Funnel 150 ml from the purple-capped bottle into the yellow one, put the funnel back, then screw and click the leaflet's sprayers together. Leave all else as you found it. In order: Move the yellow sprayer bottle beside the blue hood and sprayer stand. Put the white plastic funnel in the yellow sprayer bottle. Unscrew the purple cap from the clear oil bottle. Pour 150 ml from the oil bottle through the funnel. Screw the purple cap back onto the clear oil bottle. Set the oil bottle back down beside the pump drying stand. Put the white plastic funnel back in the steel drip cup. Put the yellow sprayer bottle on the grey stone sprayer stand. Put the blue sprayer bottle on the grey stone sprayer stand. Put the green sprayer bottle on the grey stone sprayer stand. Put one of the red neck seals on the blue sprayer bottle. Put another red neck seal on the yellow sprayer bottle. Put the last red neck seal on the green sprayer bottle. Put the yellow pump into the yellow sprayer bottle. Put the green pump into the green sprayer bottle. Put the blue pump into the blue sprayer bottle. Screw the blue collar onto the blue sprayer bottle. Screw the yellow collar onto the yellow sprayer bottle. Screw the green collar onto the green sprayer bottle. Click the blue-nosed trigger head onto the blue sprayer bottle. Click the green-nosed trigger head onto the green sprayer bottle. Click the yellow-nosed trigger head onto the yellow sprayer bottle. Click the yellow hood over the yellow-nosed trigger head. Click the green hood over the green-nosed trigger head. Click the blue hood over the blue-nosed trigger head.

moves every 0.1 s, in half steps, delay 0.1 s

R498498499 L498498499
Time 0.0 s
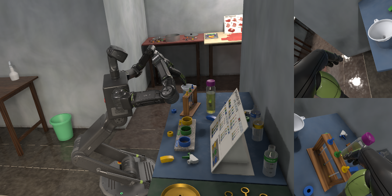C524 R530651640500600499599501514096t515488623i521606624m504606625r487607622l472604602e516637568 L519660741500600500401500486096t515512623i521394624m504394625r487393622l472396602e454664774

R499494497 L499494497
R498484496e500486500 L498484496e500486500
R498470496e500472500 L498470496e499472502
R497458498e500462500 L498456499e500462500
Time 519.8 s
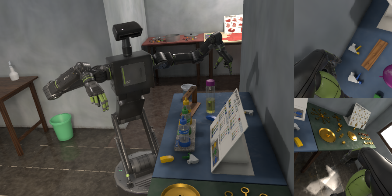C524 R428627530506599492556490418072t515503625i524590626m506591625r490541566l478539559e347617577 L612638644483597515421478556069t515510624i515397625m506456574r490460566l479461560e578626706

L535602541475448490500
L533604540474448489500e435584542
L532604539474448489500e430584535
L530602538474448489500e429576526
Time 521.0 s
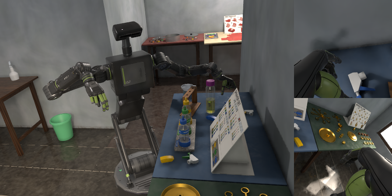C524 R428627530506599492556490418072t515503625i524590626m506591625r490541566l478539559e347617577 L628685659506594467402500482069t515510624i515397625m506456574r490460566l479461560e549658724

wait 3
R499500497 L501498498
hold
hold
R500500500
hold
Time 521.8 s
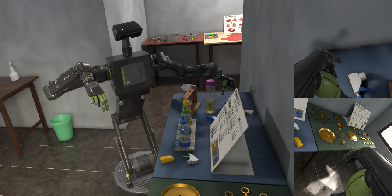C524 R428627529506599492556490418072t515503625i524590626m506591625r490541566l478539559e347617577 L628685659506594468402500482069t515510624i515397625m506456574r490460566l479461560e549658724

L498504499
L499516497e501494503
L499530494e503484509
L497544491501502503500e507474515
L497554491e508478510
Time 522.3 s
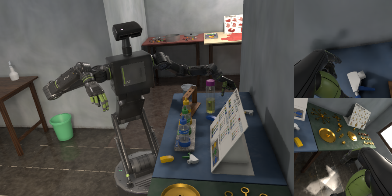C524 R428627530506599492556490418072t515503625i524590626m506591625r490541566l478539559e347617577 L628688659505594468402500482069t515510624i515397625m506456574r490460566l479461560e549657725

L500552490e504494501
L500542493
L501528496
L499516497
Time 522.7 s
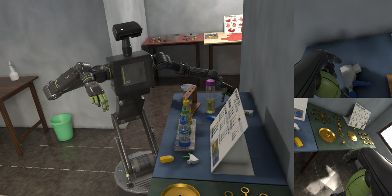C524 R428627530506599492556490418072t515503625i524590626m506591625r490541566l478539559e347617577 L628699657504595468401498483069t515510624i515397625m506456574r490460566l479461560e550655725

hold
L498500499
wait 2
Lt500488501i500513501
Lt500486501i500514501
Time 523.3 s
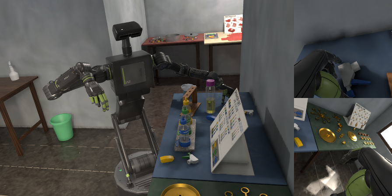C524 R428627530506599492556490418072t515503625i524590626m506591625r490541566l478539559e347617577 L628702656504595468401498483069t515510624i515397625m506456574r490460566l479461560e550655725

Li500512500
Lt500497500i500504500
Lt500489501i501512501m500500499r500500499l500499499
Lt501472500i502528499m500500497r500500497l500500497
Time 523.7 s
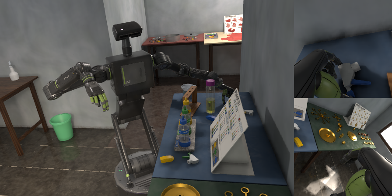C524 R428627530506599492556490418072t515503625i524590626m506591625r490541566l478539559e347617577 L628702656504595468401498483052t515500625i515409625m506456574r490460566l479461560e550655725

Lt502457495i503541493l501500497
Lm500500497r500500497l501500497
Lt502457494i503542492m500500497r500500497l501499497
Lm500500497
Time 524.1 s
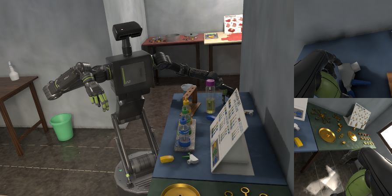C524 R428627530506599492556490418072t515503625i524590626m506591625r490541566l478539559e347617577 L628702656504595468401498483049t515498625i515411626m506456571r490460563l479461557e550655725

L500496500m501500497r500500497l500500498
L500492500m501500497l500500498
L498480499m500500497r500499497l500500498
L497460498501500498500
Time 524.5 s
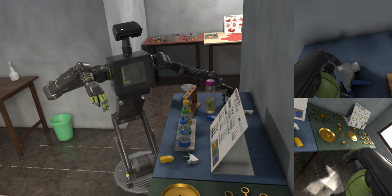C524 R428627530506599492556490418072t515503625i524590626m506591625r490541566l478539559e347617577 L628701656504595468401498483049t515497625i514411626m507456567r491460559l479460554e550655725

L492436494503504495500m500500497l500499498
L486414485507508493500m500499498r499499499e513476506
L478396475512512489500e518474502
L469384467516518484500e526466498
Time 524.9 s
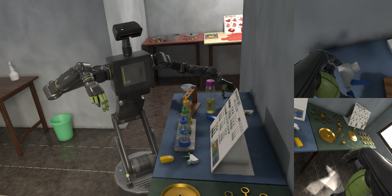C524 R428627530506599492556490418072t515503625i524590626m506591625r490541566l478539559e347617577 L627689655506595470401502486049t515497625i514411626m506456564r490459557l479459551e552651726

L466380462519522479500m500500499r500499499l500499500e532462495
L466380462519522479500e538460487
L464380461521522480500e545460477
L464380461521522480500e549456471
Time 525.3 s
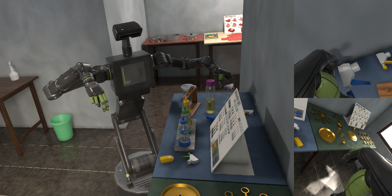C524 R428628530506599492556490418072t515503625i524590626m506591625r490541566l478539559e347617577 L620664649516597481401517501050t515497625i514411626m506455563r490458556l478458551e558644725

L464380461521522480500e551454465
L463380462521522480500e552450456
L461382461518522481500e551446450
L459390457518522481500e550444445
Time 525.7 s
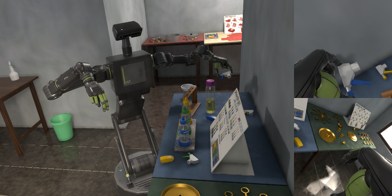C524 R428627529506599492556490418072t515503625i524590626m506591625r490541566l478539559e347617577 L613638641529595493407530521050t515497625i514411626m506455562r490458556l478458551e569634718

L451410447519520479500
L440438432518520481500
L429466420520520482500
L420486409520520482500
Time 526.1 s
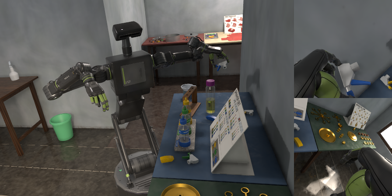C524 R428627529506599492556490418072t515503625i524590626m506591625r490541566l478539559e347617577 L603619630542591500417539540050t515497625i514411626m506455562r490458556l478458551e579620705

L416498403517518482500
L414500400517520482500e515418379
L413500401517520482500e501416372
L413500404517520482500e483412372
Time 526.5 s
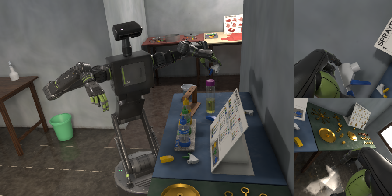C524 R428628529506599492556490418072t515503625i524590626m506591625r490541566l478539559e347617577 L586617609555583505430543557050t515497625i514411626m506455562r490458556l478458551e585603682

L411502403517520482500e466412370
L411500403517520482500e446406378
L413500404517520482500e423400389
L414498407517520482500e404400400
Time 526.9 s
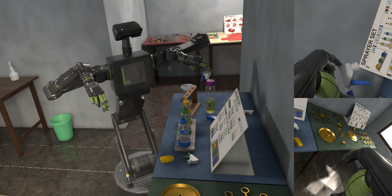C524 R428628529506599492556490418072t515503625i524590626m506591625r490541566l478539559e347617577 L568617588567574507445542572050t515497625i514411626m506455562r490458556l478458551e578583654

L416504411518522481500e403428404
L421516417519524479500e417470409
L429534423524528475500e431498414
L437550433529534472500e438512421
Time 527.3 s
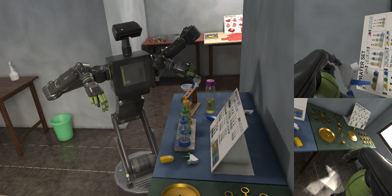C524 R428628529506599492556490418072t515503625i524590626m506591625r490541566l478539559e347617577 L551618568578562506463538585050t515497625i514411626m506455562r490458556l478458551e558568632

L443562442530536470500e443518432
L444570444533538467500t501458493i505542492e452536433
L446568448533538467500e471558436
L450564453530536470500e484566445
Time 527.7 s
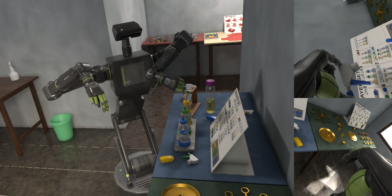C524 R428628529506599492556490418072t515503625i524590626m506591625r490541566l478539559e347617577 L538631553591542497493521598049t515497625i514411626m506455562r490458556l478458551e545573616

L461552461524530475500e496564461
L475534476517520482500e503552475
L488518489508512491500t505458494e506534487
L495506497502506497500e503516495
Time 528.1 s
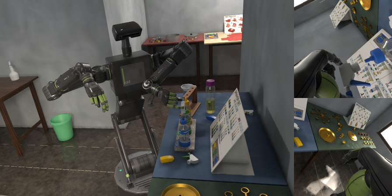C524 R428628529506599492556490418072t515503625i524590626m506591625r490541566l478539559e347617577 L530641543595527484516501599049t513497625i516411626m506455562r490458556l478458551e543585607

hold
hold
hold
hold
L502498504
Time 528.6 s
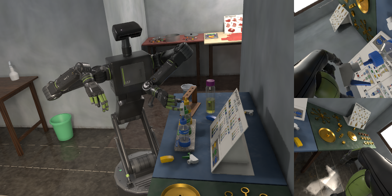C524 R428628529506599492556490418072t515503625i524590626m506591625r490541566l478539559e347617577 L529642542595525482519500598050t514497625i516411626m506455562r490458556l478458551e543587606

L504498505t505458494
L505498506
hold
hold
L501496503
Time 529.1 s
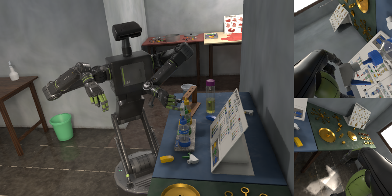C524 R428628529506599492556490418072t515503625i524590626m506591625r490541566l478539559e347617577 L529642543595525482519500598050t515498625i516411626m506455562r490458556l478458551e544587606

hold
L501500503501498503500
L501506503501496506500
L501508503501496506500
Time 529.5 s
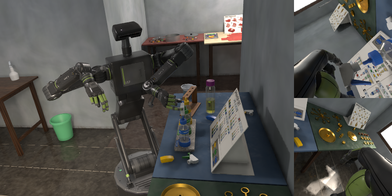C524 R428628529506599492556490418072t515503625i524590626m506591625r490541566l478539559e347617577 L529643543595527483518500598050t515498625i516411626m506455562r490458556l478458551e544587606

L501508503
L501510503t504457494
L501510503
L502510504
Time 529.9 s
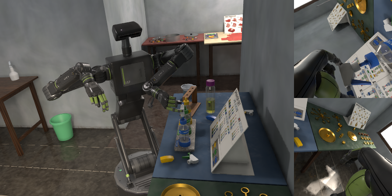C524 R428628529506599492556490418072t515503625i524590626m506591625r490541566l478539559e347617577 L529645543595528484516499599050t516498625i516411626m506455562r490458556l478458551e544589606

L502510504
L501510503
L501510503
L501512503
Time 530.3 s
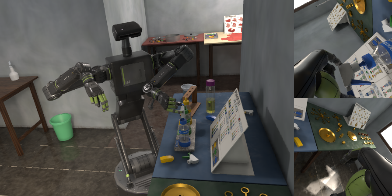C524 R428628529506599492556490418072t515503625i524590626m506591625r490541566l478539559e347617577 L529647543595528484516500599050t516497625i515411626m506455562r490458556l478458551e544591605

L501514503
L501514503
L501516503
L501518503
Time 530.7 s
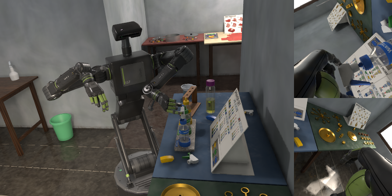C524 R428628529506599492556490418072t515503625i524590626m506591625r490541566l478539559e347617577 L529649543595528484516501599049t514497625i514411626m506455562r490458556l478458551e543592604

L501522503
L503524502e503520495
L503518502e507518497
Lt509458494e504514498
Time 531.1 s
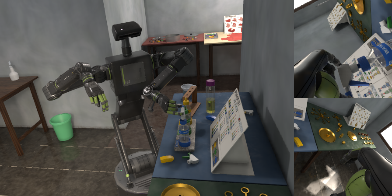C524 R428628529506599492556490418072t515503625i524590626m506591625r490541566l478539559e347617577 L529650543595527484516501599049t512497625i512411625m506455562r490458556l478458551e544594604

L501516503t505458494
hold
hold
Ri499502500m500497500
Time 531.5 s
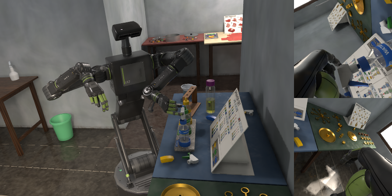C524 R428628529506599492556490418072t515503625i524590626m506591625r490541566l478539559e347617577 L529651543595527484516502599049t509497624i512411625m506455562r490458556l478458551e544595603

Rt500496500i497506500m499483494 Lt509458494
Rt500490500i494511500m498465479
Rt500487498i494512498m500459458
Rt500490498i495508498m501473458
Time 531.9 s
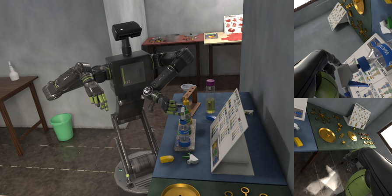C524 R428628529506599492556490418071t515496625i519600626m504562611r490541566l478539559e347617577 L529651543595527484516502599049t509497624i512411625m506455562r490458556l478458551e544595603

hold
hold
Ri499502499m500499497
Rt500499500
Rm500500499
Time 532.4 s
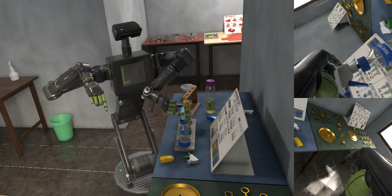C524 R428628529506599492556490418071t515488623i516605624m506544575r490541566l478539559e347617577 L529651543595527484516502599049t509497624i512411625m506455562r490458556l478458551e544595603

Lt510458494i506541492
hold
hold
L502500501500500500500
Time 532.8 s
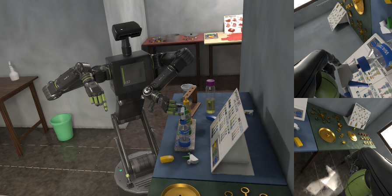C524 R428628529506599492556490418071t515488623i515603625m506544574r490541566l478539559e347617577 L529651543595527484516502599049t510497624i512411625m506455562r490458556l478458551e544595603

hold
L502502501
hold
hold
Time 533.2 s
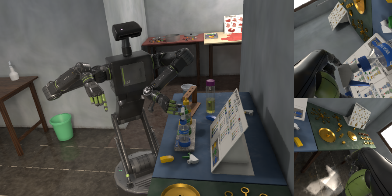C524 R428628529506599492556490418071t515488623i515603625m506544574r490541566l478539559e347617577 L529650542595527484516502599050t512498625i513411625m506455562r490458556l478458551e544595604

L501498503500500500500
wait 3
L501498503
hold
hold
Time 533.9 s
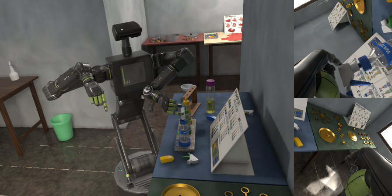C524 R428628529506599492556490418071t515488623i515603625m506544574r490541566l478539559e347617577 L529650543595527484516502599050t514498625i514411625m506455562r490458556l478458551e544595604

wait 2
Lt502478500i502521499
Lt499500500i500501500
Lt500502500i500498500
Lt501504500i500496500
Lt501507500i500490500m500501503r500501502l500501501
Lt501507500i501490500m500501507r500503503l500500503
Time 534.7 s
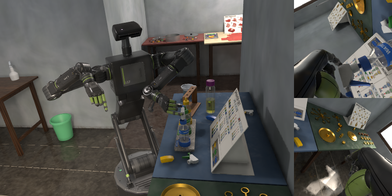C524 R428628529506599492556490418071t515488623i515603625m506544574r490541566l478539559e347617577 L529650542595527484516502599056t514502625i514407625m506455562r490458556l478458551e544595604

Lt500503500i501495500m500502507r500502506l500501503
Lm500501507r500501504l501502506
L502496504503502502500m500500505r500500503
L503492507507502505500r500500502l500500503
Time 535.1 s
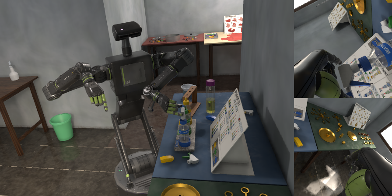C524 R428628529506599492556490418071t515488623i515603625m506544574r490541566l478539559e347617577 L529650542595527484516501599064t515507625i515400625m506457571r490460562l478460556e544595604

L509470511505500511500m500499502r500500502l500500502
L516436516501498520500r500500502
L526406525500494532500r500500502
L534388535499492543500r500500502e567446580
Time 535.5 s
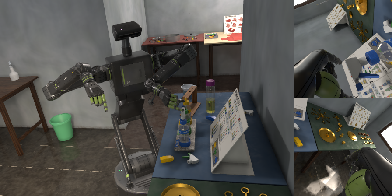C524 R428628529506599492556490418071t515488623i515603625m506544574r490541566l478539559e347617577 L531641545591538485516501599064t515507625i515400625m506456574r490460564l478461559e550590608

L543388547497490551500e574454594
L554406559497490554500e578478605
L565436571498488557500e583506613
L576464584496488558500e584530625
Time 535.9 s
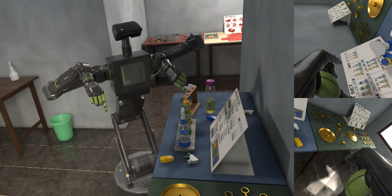C524 R428628529506599492556490418071t515488623i515603625m506544574r490541566l478539559e347617577 L540621556571569490507507599064t515507625i515400625m506456574r490460566l478461559e566581629

L577488586496488558500e576548630
L574506583498488559500e562560630
L565522571498488559500
L554532559498488557500
